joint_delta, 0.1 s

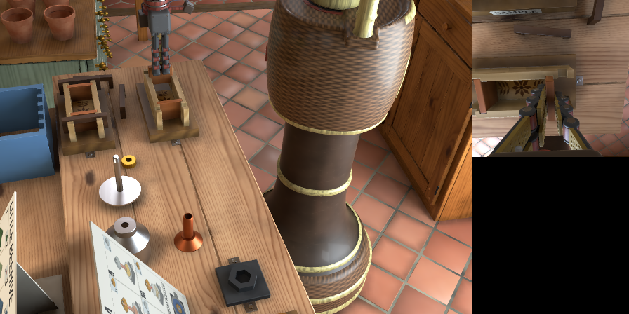R joints -20 17 42 98 1 23 -3, 480 168 112, -1 0 -100, 38 -92 0, 11. Torso joints 383. Base. Camera 182 1433 941, 5 -75 -66, -99 -11 5

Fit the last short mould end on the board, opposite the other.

R498519509489485481515489 B500500500
